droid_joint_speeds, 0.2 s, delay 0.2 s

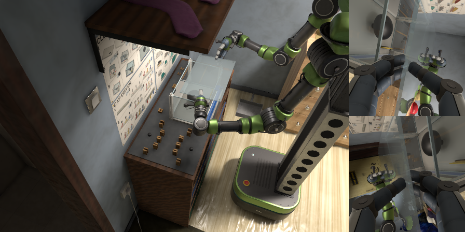R joints 23 11 80 106 -96 94, 564 -178 1080, 25 87 -42, -13 -39 -91, 1, tips 0 -9 145, 12 9 147, -12 8 146. L joints 24 11 81 106 -96 94, 562 178 1081, 26 -87 -42, 14 -40 91, 1, tips 0 10 145, 12 -8 146, -12 -8 146. Torso joints 759. Base. Camera 327 1165 2105, 24 -60 -76, -93 -36 0

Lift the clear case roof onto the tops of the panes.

[-0.06, 0.32, -0.57, 0.01, -0.06, -0.36, 1.00, 0.000, -0.005, 0.001, 0.000, -0.007, -0.004, 0.000, -0.005, -0.001, -0.07, 0.32, -0.56, 0.00, -0.06, -0.38, 1.00, 0.000, 0.000, 0.000, 0.000, 0.000, 0.000, 0.000, 0.000, 0.000, 0.000, 0.000, 0.000, 0.00]
